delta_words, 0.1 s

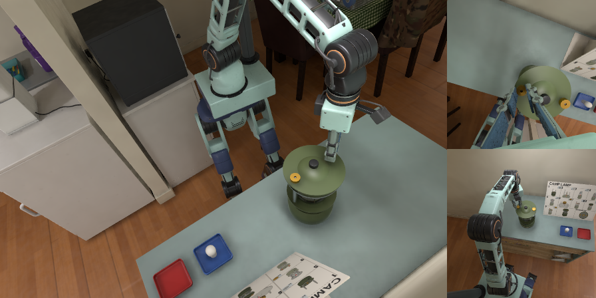R 164 599 431, -1 100 -1, -44 -1 -90, 23. Base. Camera 1706, -16 77 62, 98 20 0

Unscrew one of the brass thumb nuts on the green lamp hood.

R down 1 ccw 30 close 6 B500500500
